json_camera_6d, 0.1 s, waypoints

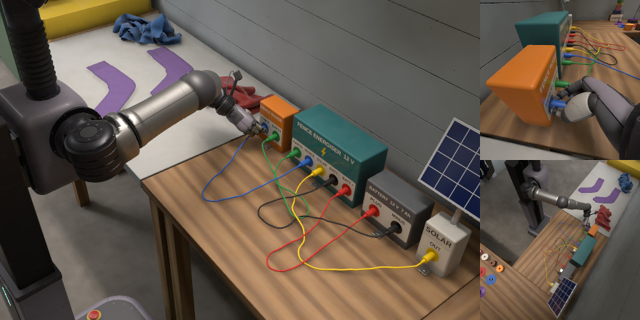R 64 -96 1579, 63 27 73, 41 68 -61, 2, tips 9 30 103, 15 53 107, 5 37 56, -8 34 50. Base. Camera 974, 0 -78 -63
{"arm": {"position": [0.064, -0.096, 1.579], "rotation": [0.659, -0.678, -0.325, 0.406, 0.685, -0.606], "gripper": 0.002, "thumb": [0.009, 0.030, 0.103], "index": [0.015, 0.053, 0.107], "middle": [0.005, 0.037, 0.056], "ring": [-0.008, 0.034, 0.050]}, "base": [0.000, 0.000, 0.000]}

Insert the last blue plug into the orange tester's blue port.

{"arm": {"position": [0.058, -0.090, 1.575], "rotation": [0.584, -0.755, -0.298, 0.485, 0.619, -0.617], "gripper": 0.012, "thumb": [0.014, 0.021, 0.104], "index": [0.013, 0.056, 0.105], "middle": [0.005, 0.037, 0.062], "ring": [-0.008, 0.034, 0.056]}, "base": [0.000, 0.000, -0.001]}
